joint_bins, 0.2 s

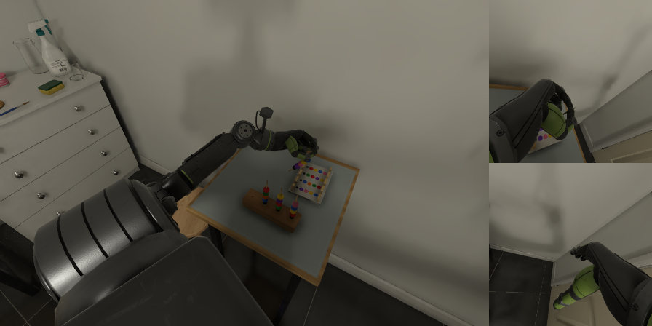R joints 92 60 -58 114 -105 97 -132, 465 -266 394, 0 0 -100, 100 0 0, 96, tips 15 -12 123, 21 106 124, 4 106 125, -13 107 122, -28 104 102. L joints 8 41 5 88 96 -49 19, 534 313 167, 24 -90 -35, -96 -27 2, 0, tips 18 -38 106, 20 -51 108, 6 -45 62, -10 -43 56, -22 -42 51. Torso joints 445. Base. Head 51 46. Camera 73 64 635, 43 55 -72, 78 -62 0

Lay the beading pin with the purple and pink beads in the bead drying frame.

128 128 128 128 128 128 128 255 128 128 128 128 128 128 128 128 128 128 128 128 128 128 128 130 138 117 137 113 135 146 0 128 128 128 128 128 128 128 128 128 128 128 128 128 128 128 127 128 128 128 128 128
